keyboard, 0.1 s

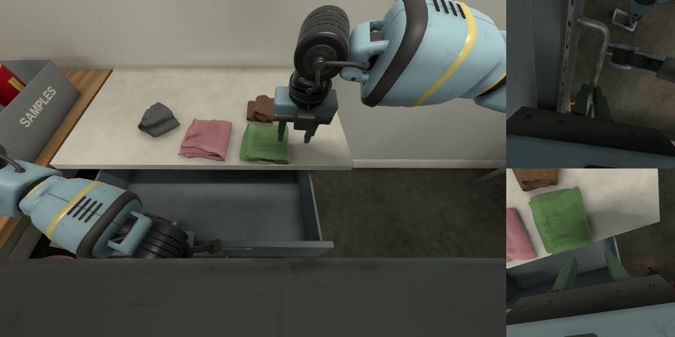R 97 342 304, 1 100 9, 100 0 -9, 51. L -166 564 47, -3 100 -7, 0 -7 -100, 12. Base. Head 0 58. Camera 1250, 0 85 53, 100 0 0

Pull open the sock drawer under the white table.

L> s2 x12
